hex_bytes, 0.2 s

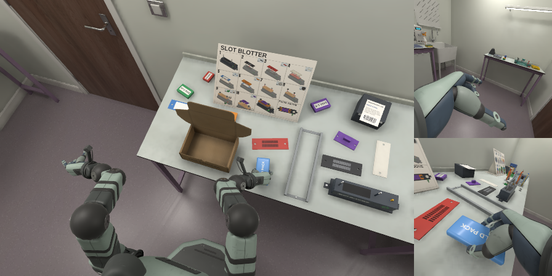R 117 1141 345, 9 83 54, 99 0 -16, 33, tips 13 9 105, 13 72 105, 5 37 54, -8 34 48. L -614 934 365, -41 49 77, 89 1 46, 61, tips 13 11 103, 13 -89 104, 5 -37 63, -9 -33 56. Base. Camera 1184, -10 91 41, 99 11 0

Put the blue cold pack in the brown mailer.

8D674F72189D801712C8480080080080080080080080D7EF7F380D7F88008008008008008003ED800800800800800800800800800800800800800800800
